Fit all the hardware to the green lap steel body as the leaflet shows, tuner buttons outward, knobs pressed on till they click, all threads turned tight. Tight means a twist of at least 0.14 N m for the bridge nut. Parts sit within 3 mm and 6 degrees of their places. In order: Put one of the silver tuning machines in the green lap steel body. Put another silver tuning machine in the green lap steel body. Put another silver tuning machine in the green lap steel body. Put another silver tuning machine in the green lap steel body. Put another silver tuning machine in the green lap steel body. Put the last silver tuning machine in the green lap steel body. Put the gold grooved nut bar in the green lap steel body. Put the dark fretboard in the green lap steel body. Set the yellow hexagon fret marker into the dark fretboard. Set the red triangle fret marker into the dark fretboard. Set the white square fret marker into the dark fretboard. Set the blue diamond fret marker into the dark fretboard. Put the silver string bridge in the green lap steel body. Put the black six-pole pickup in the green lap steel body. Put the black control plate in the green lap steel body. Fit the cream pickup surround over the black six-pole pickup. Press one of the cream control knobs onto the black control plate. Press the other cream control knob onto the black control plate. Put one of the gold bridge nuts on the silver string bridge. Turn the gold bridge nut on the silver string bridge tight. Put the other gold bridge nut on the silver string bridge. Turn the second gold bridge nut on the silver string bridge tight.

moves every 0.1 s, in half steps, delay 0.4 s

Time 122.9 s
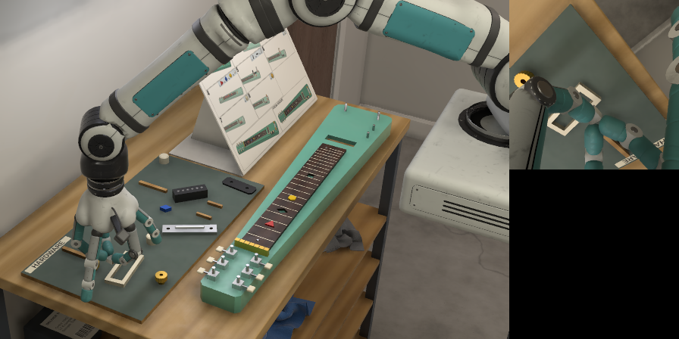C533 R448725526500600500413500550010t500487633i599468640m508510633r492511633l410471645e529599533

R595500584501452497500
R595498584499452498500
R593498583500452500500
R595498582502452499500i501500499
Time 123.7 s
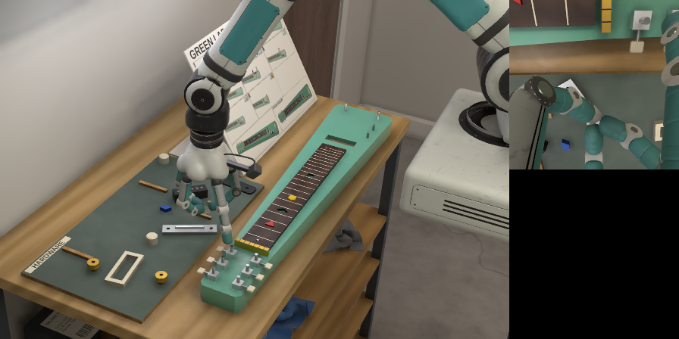C533 R488723561499600499402499481010t500487633i593470644m507510633r492511633l411471645e545576551

R593498583499452498500
R595500584499452498500
R595500584502452499500
R591502579502454499500
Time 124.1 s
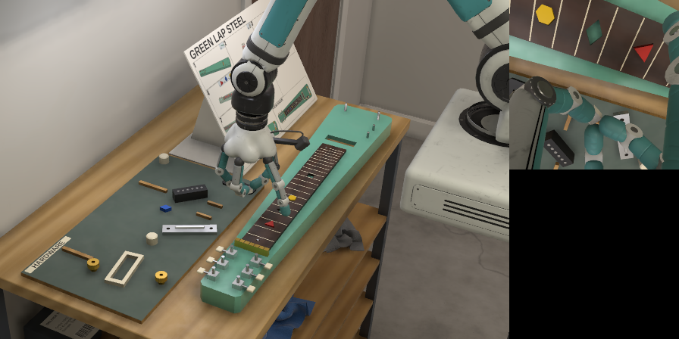C533 R508723579499600500415499448010t500487633i593470644m507510633r492511633l411471645e553571562

R572516563502462499500
R549534545502474499500
R524536522502486499500
R509526507
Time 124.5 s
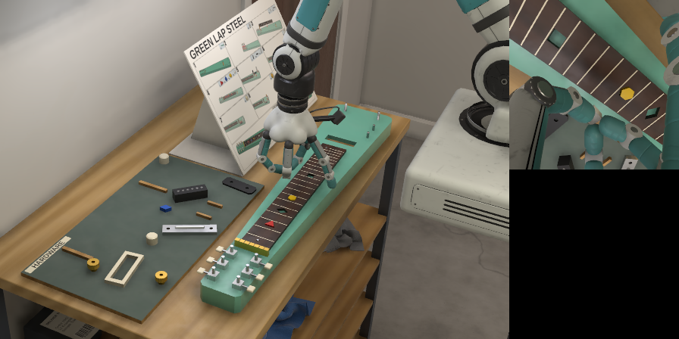C533 R528724597500600499438499422010t500487633i591471645m507510633r492511633l411471645e563568573

R502512499
hold
hold
Ri499500500r505495495
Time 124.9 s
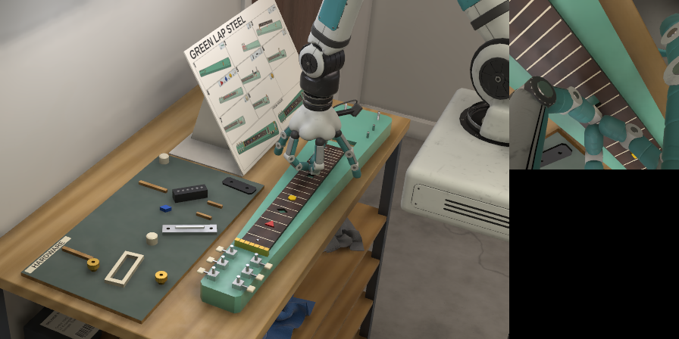C533 R539729607500600500455499411010t500487633i591471645m507510633r492511633l411471645e565571582

hold
Ri498500500
R502500499
hold
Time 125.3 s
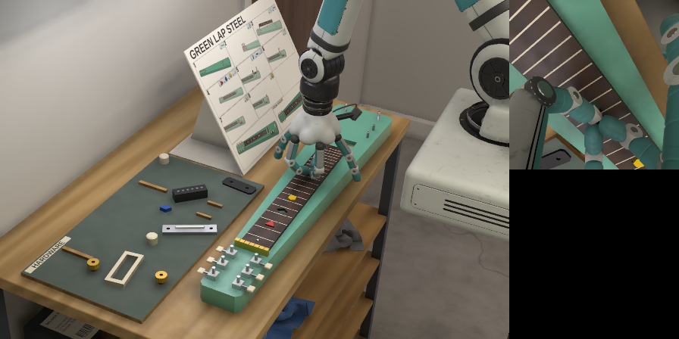C533 R539731607500600500456500410010t500487633i590471645m507510633r492511633l411471645e564573583

R500500500
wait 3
R504500498
R504502498
R504504498501498502500
R502504499
R502504499
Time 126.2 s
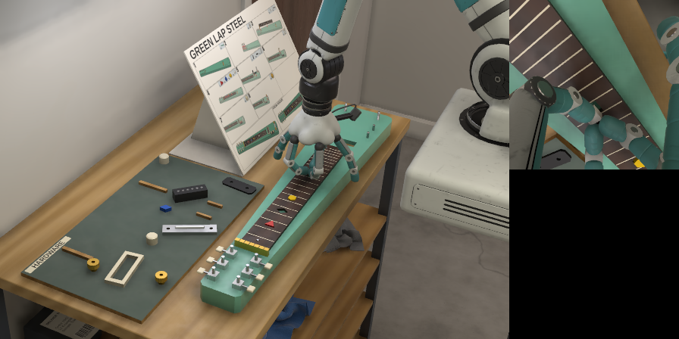C533 R539731607500600500455500410010t500487633i589471645m507510633r492511633l411471645e564573583

R503504501
R503504501
hold
R502502499
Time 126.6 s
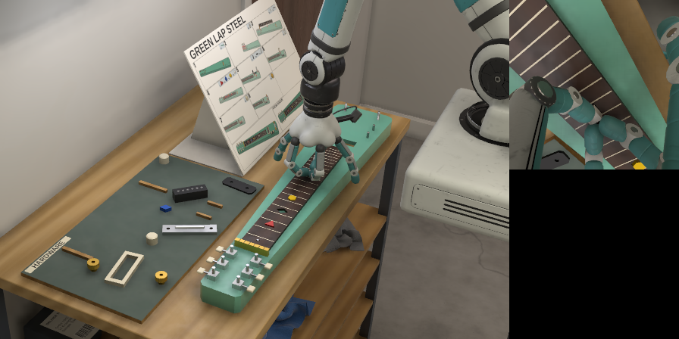C533 R539732606499600500456500410010t500487633i589471645m507510633r492511633l411471645e564573583

hold
hold
hold
Rt500502499m498499499r503498498
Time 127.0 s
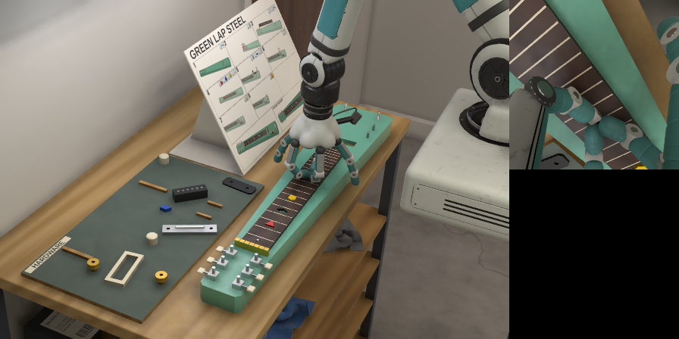C533 R539733607499600500456500410010t500487633i589471645m507510633r492511633l411471645e563574584

R502500499t500499500m500499500r500499500
Rm500501500r499500500
Rt500499500m501501500r499501500
Rt500499500m501502500r499502500
Rt500498500i507498497m502503500r499503500l493498497
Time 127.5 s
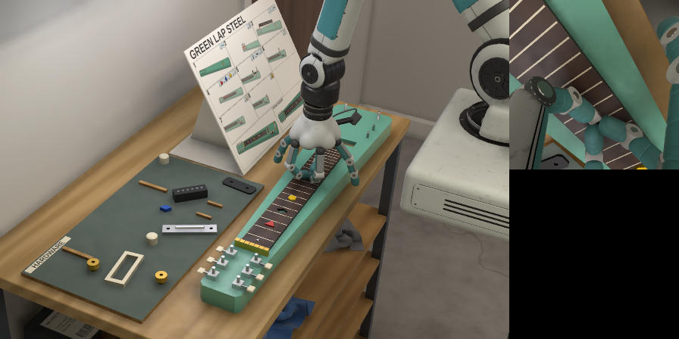C533 R539734607499600500456500410010t500487633i589471645m507510633r492511633l411471645e563574584

R500496500t500499500i515495492m501501500r500501500l487496492
R493480499500498500500t500498500i514496492m501502500r499502500l487496492
R480466493500494500500i513496491l487496491
R447472483500488500500i511497492l490496493
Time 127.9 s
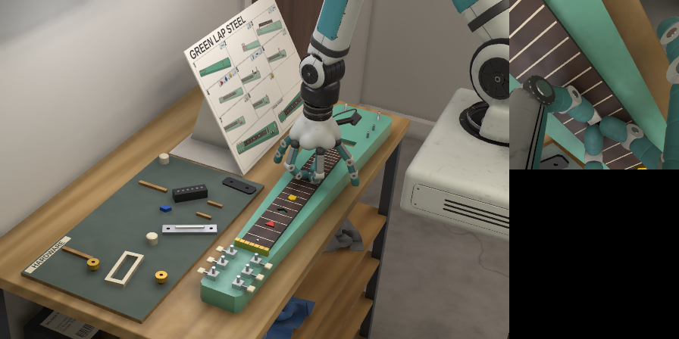C533 R539734607499600500456500410012t500486633i589471645m508511633r491511633l411471645e563574584

R413488473500480500500i508497493l492497494
R389498466499474498500i505498496l494498495
R378498462498472501500
R373498460498472501500
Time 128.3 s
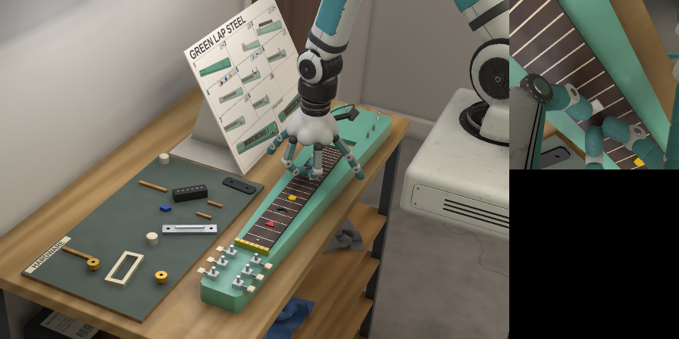C533 R537730606499600501458500409017t500484633i604466636m509513633r490513633l397467637e564572581

R374498462500472500500
R374498462501470502500
R374498462499470503500
R374500462498472501500
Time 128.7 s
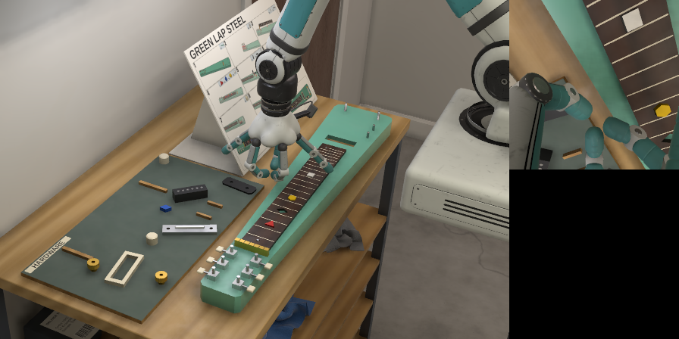C533 R514729599500600500474500403018t500483633i612463629m509514633r490514633l388464630e554576574

R379504464498474501500
R405520470499478503500
R438536480501484502500
R471538493
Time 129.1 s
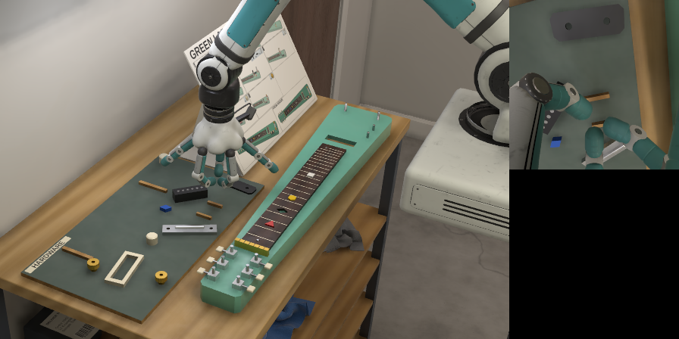C533 R487729591500600500496500400018t500483633i613463629m509514633r490514633l388464630e543584567

R493528499499498503500
R503514501
hold
hold
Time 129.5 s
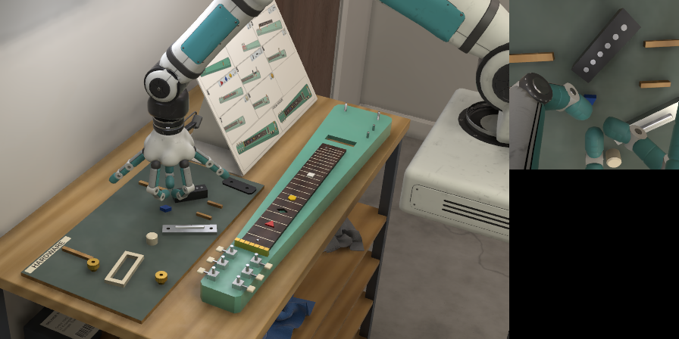C533 R465733584501600500512500401018t500483633i613463629m509514633r490514633l388464630e533597563

hold
hold
hold
R503498503
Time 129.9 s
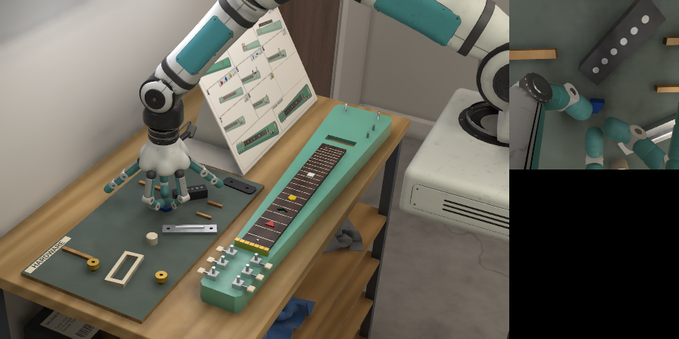C533 R464737584500600500513500401018t500483633i613463629m509514633r490514633l388464630e532601564

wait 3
R503500501500516500500
R503502501500528500500
R503508501500520500500
R503510501
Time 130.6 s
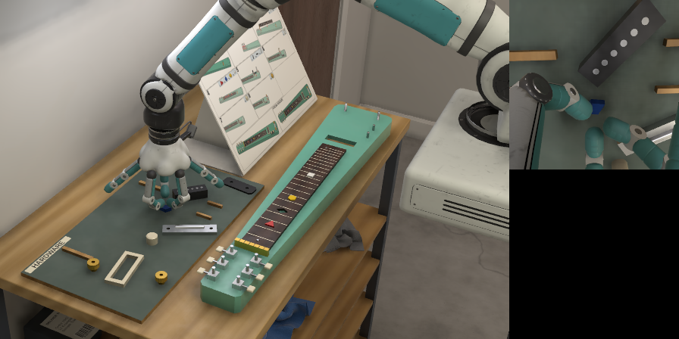C533 R464737584500600500513500401018t500483633i613463629m509514633r490514633l388464630e532600564

R503512501
R503510501
R503508501
R503504501
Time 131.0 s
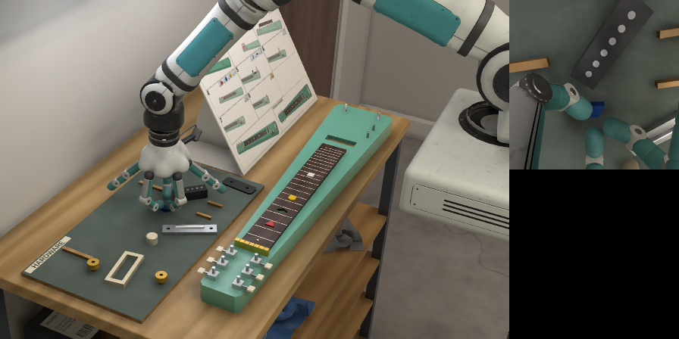C533 R464739584500600500500500400018t500483633i613463629m509514633r490514633l388464630e531601564

hold
hold
hold
R502498499t500504500m498496500r502496500
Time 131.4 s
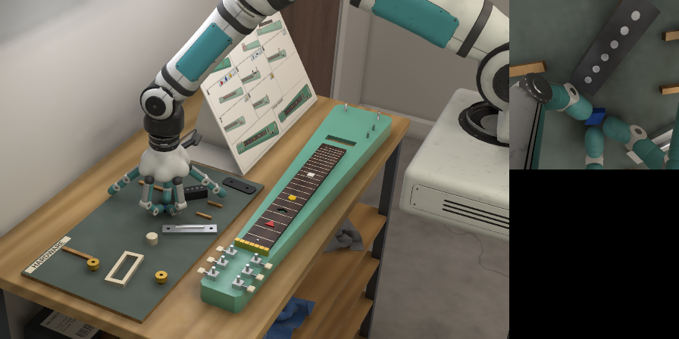C533 R464741584500600500500500400018t500483633i613463629m509514633r490514633l388464630e531603564

R502500499t500505500m497495500r503495500
Rt500505500m497495499r504495499
Rm497495499r504495499
Rt500502498m499498498r502498498
Rt500504496i497501503m498497497r502498497l502500502
Ri495502505m498498497l504501504
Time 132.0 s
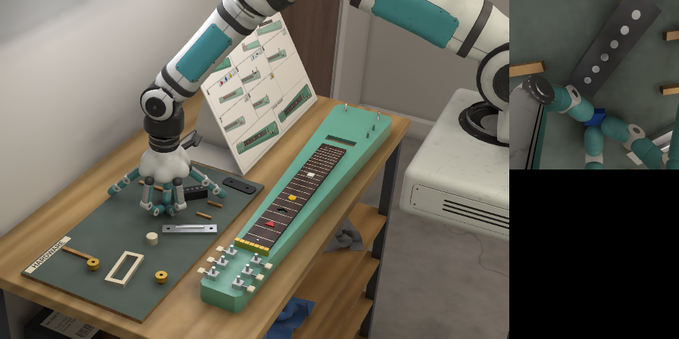C533 R464742584500600500500500400012t500486633i613463629m508511633r491511634l388464630e530604564

Ri494502505r502497497l506502505
Rt500505496i494502505m497497497l507502506
R503496501i494502505r502496497l506502505
R503494501i494502505l506502505
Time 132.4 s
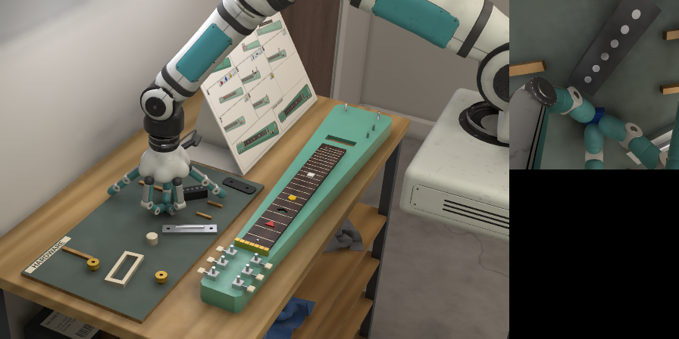C533 R464741584500600500500500400009t500487633i612463630m508510633r493510633l388464630e530604564

R503492501i494502504
R503488501
R504480500
R506468500500502500500i496501502l501501501
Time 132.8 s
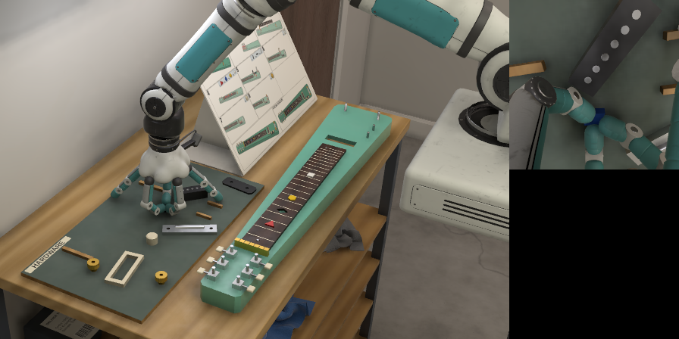C533 R464741584500600500500500400009t500487633i605466636m507510633r493510633l395466636e530603564

R514454498500504500500i495502503
R541446494500508500500
R572448490500516500500i495502502
R602466486500522500500
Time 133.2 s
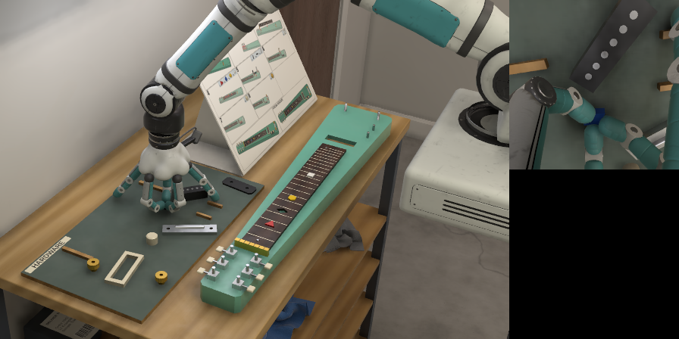C533 R464739584500600500500500400009t500487632i599468640m507510633r492510633l399467639e531602564

R620488481500526500500i497501501
R628498479500528500500i498501501
R628498479499530498500
R629498481499528498500
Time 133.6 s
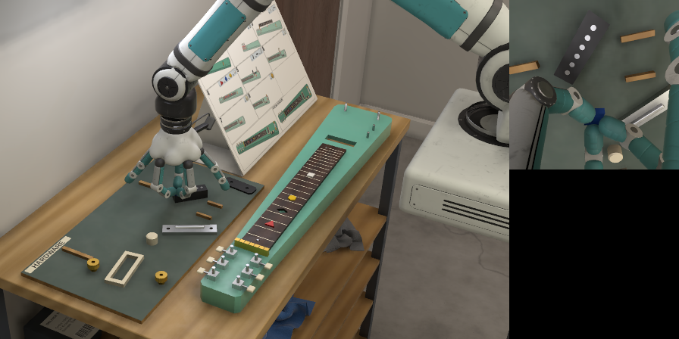C533 R470731583500600500496500400009t500487632i594470643m507510633r492510633l400468640e537590563

R626500480499528498500
R608500483499524498500
R583502487500518500500
R546512492500510500500
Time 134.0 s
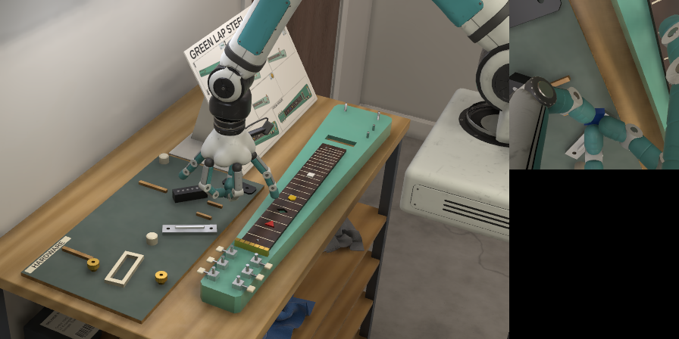C533 R498728579499600500473500404009t500487632i590471645m507510633r492510633l400468640e547577562

R516518498
R503514501
hold
R503498501
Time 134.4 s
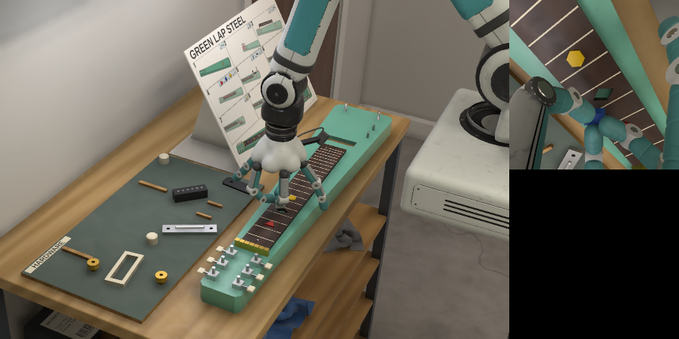C533 R521728575499600500457500410009t500487632i590471645m507510633r492510633l400468640e554570562

hold
hold
R503502501498498505500
R503504501497498508500
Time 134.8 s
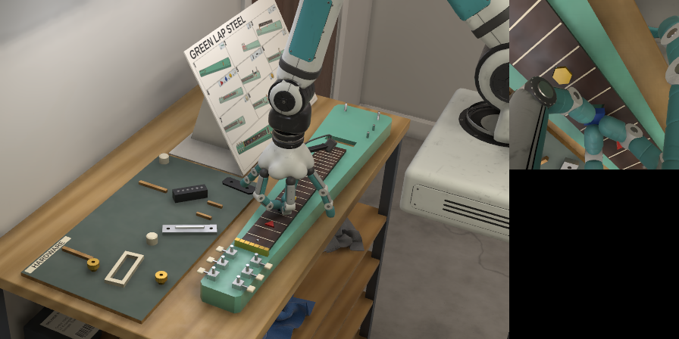C533 R523731574500600500455500411009t500487632i589471645m507510633r492510633l400468640e553571563

R503504503
R503504501
R503504501501500502500
hold
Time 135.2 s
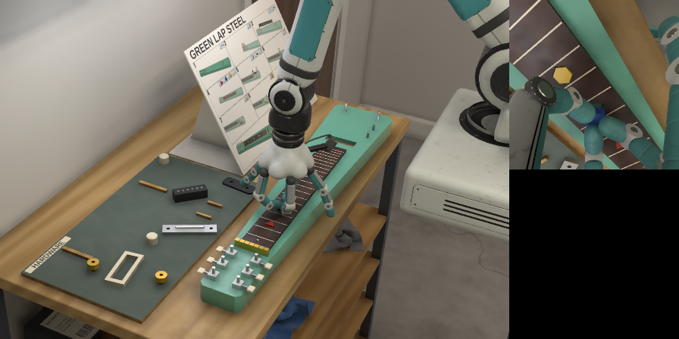C533 R523731574499600499456499410009t500487632i589471645m507510633r492510633l400468640e553571563

R503502501
R502504499
hold
hold
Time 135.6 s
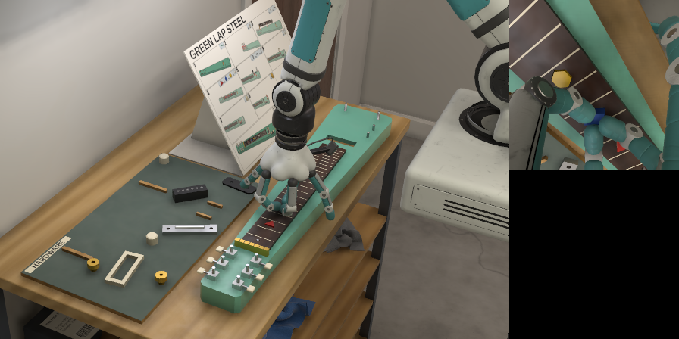C533 R523732575496600499456497410009t500487632i589471645m507510633r492510633l400468640e552572564

hold
R503500501t500503498m499498499r501498499
Rt500501500m500499500r500499500
R503500501t500499500m500501500r500501500
